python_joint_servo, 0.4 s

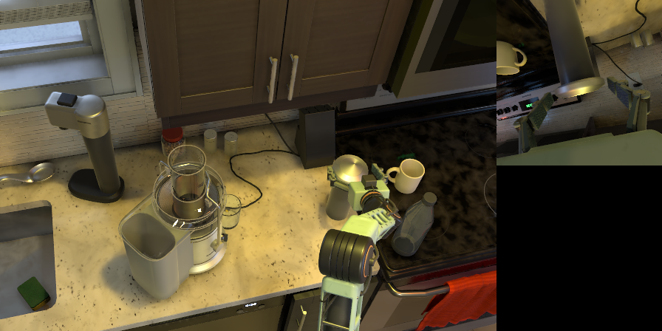R joints 8 30 -32 111 -56 -40 51, 651 -292 238, 89 -13 -45, 14 99 1, 121. Torso joints 430. Base. Camera -204 305 1553, 57 -18 -80, -25 -97 5
arm.servo_j([0.146, 0.519, -0.566, 1.942, -0.983, -0.705, 0.893])
arm.gripper.move(0.121)
torso.move(0.430)
base.move(0.000, 0.000, 0.000)

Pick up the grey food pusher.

arm.servo_j([0.155, 0.565, -0.555, 1.891, -0.981, -0.709, 0.909])
